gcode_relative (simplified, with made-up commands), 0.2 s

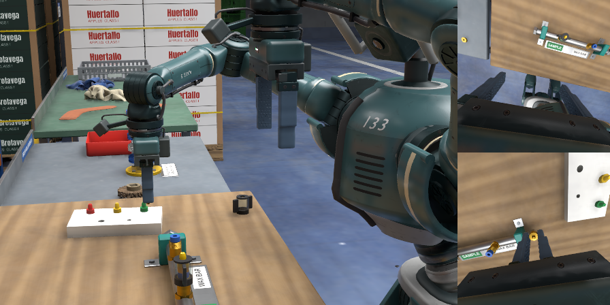R 466 -219 124, 0 -1 -100, -3 -100 1, 17. L 311 167 329, 0 0 -100, 0 -100 0, 110. Base. Camera 520 991 512, -17 -95 -25, -98 18 -1

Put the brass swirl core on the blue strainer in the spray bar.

T1 G91 G1 X-11.9 Y43.3 Z4.1 A0.0 B0.0 C0.0 S12.3
